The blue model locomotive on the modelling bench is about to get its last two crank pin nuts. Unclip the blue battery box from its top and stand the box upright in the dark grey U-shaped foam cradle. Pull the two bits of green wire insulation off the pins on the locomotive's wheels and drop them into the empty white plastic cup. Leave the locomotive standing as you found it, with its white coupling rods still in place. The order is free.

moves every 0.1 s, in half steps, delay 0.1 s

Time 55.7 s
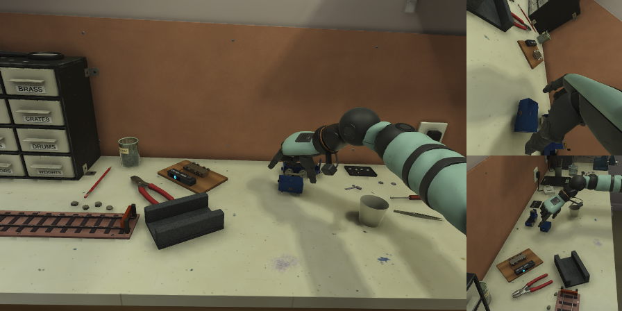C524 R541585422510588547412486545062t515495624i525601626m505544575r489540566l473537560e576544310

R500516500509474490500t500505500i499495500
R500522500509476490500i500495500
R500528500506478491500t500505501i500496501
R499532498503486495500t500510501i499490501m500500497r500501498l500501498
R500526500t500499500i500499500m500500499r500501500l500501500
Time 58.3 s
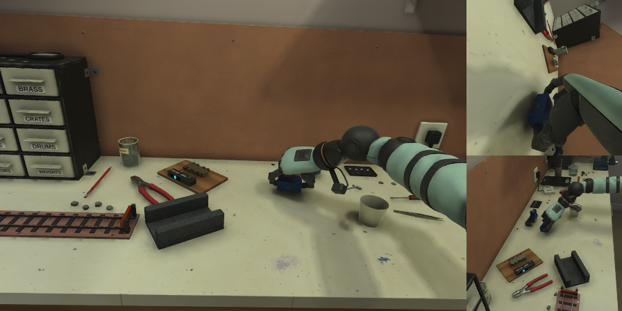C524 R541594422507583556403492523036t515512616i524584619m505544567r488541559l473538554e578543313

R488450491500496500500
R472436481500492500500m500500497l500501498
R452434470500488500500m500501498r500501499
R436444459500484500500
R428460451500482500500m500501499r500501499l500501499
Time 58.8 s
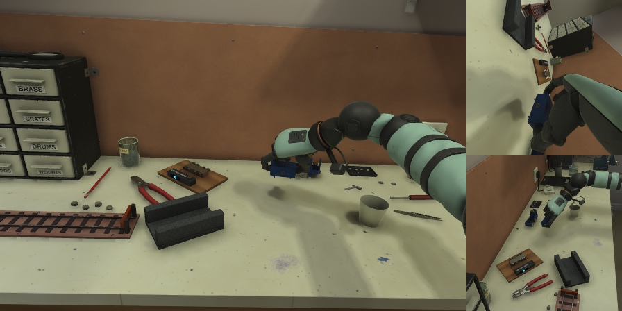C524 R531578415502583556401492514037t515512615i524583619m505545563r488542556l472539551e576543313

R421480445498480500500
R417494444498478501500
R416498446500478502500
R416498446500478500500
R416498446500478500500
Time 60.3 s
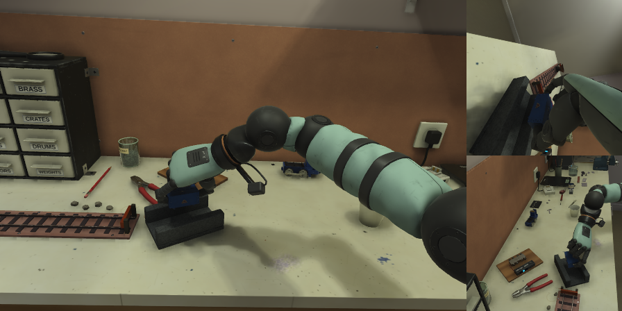C524 R477580380476583551406492468037t515512615i524583619m505545563r488543556l472540551e562543309

hold
R501516502
R503534503
R502542500
R500540500
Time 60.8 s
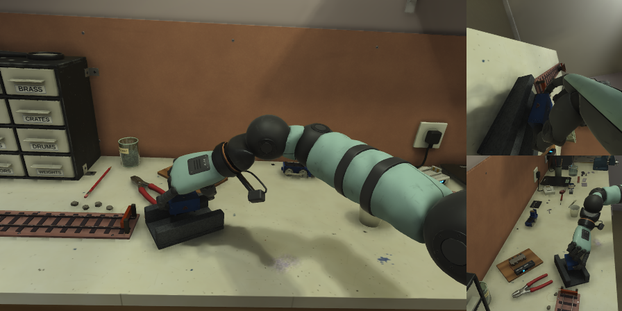C524 R477586380476583550406492468037t515512615i524583619m505545563r488543556l472540551e563544308

R500532500
R500524500
R500514500
R500504498500500498500
hold
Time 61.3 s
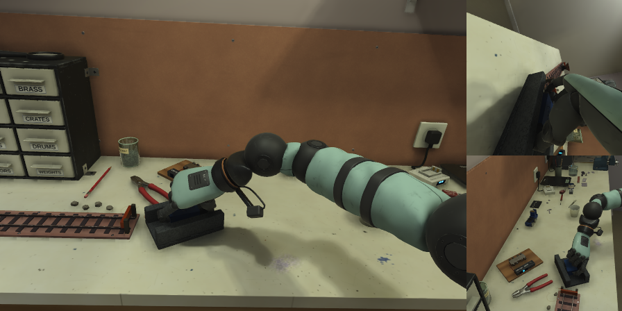C524 R477592380476583550406492468037t515512615i524583619m505545563r488543556l472540551e563544307

R500500500
Rt501507499i499491499
Rt501503500i500497500
Rt500500501i500500501
Rt500499501i500501501
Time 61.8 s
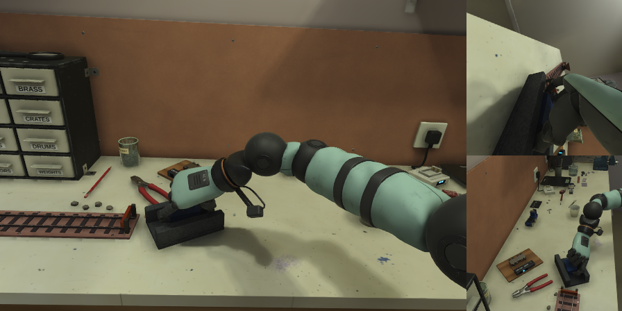C524 R477592380476583551406493468038t515511616i524584620m505545563r488543556l472540551e563544307

Rt500499502i500501502
Rt500499502i500501502
Rt500497505i500502505
Rt500494507i500506504m500499503r500499503l500499502
Rt500490506i501509503m500500506r500498506l500499504
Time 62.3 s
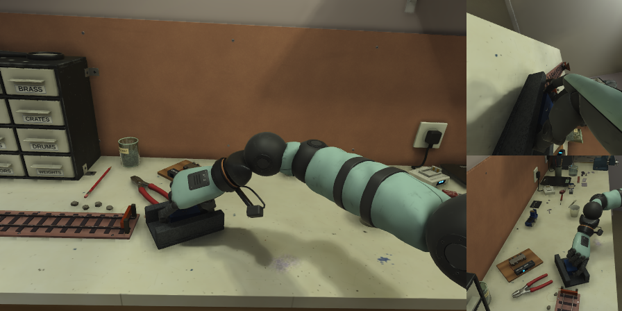C524 R477592380476583551406493468045t515507621i524589625m505545563r488543556l472540551e563544307

Rt501491503m500500506r500497507l500499505
Rm500500506r500498506l500499505
Rt500496500i500501500m500499505r500500504l500499504
Rm500499505r500500503l500499504
hold
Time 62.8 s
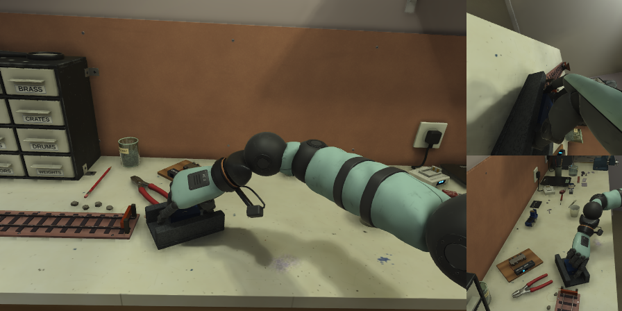C524 R477592380476583551406493468058t515497624i525596626m505544573r489540565l473538558e563544307

hold
R500478500
R500452500
R505432505
R510424511
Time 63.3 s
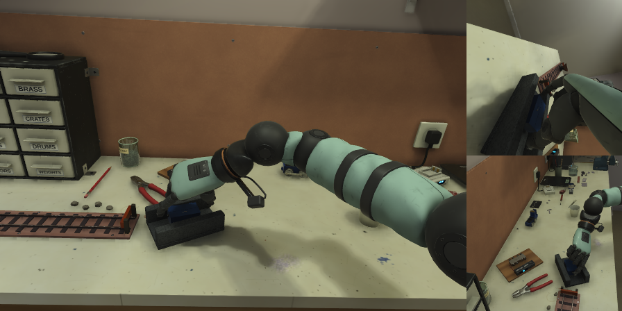C524 R477583380476583551406493468058t515496624i525596626m505544574r489540566l473538560e563544308

R516422518
R520428519
R520442519
R515458514
R508476508
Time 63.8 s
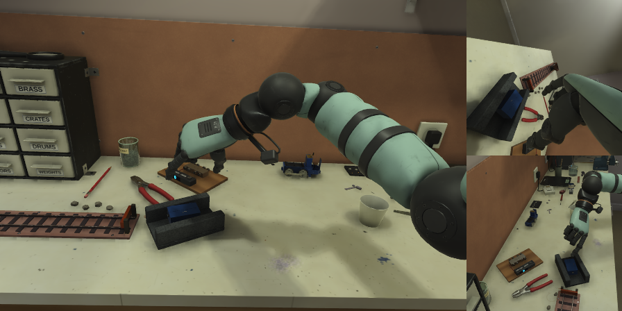C524 R482566385476583551406493468058t515496624i525596626m505544574r489540566l473538560e562540317

hold
hold
hold
hold
hold
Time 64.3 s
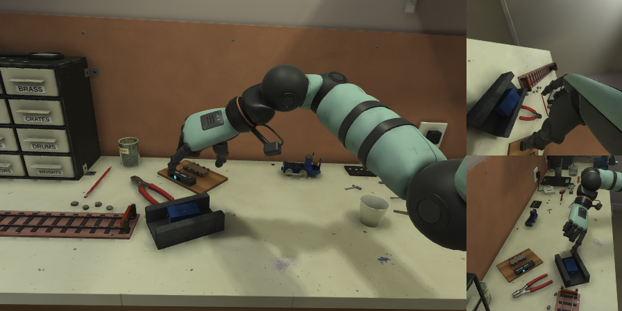C524 R482565385476583551406493468058t515496624i525596626m505544574r489540566l473538560e562540318

hold
hold
hold
hold
hold
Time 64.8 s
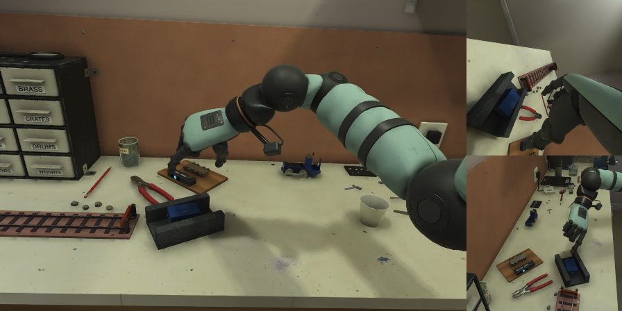C524 R482565385476583551406493468058t515496624i525596626m505544574r489540566l473538560e562540318

done
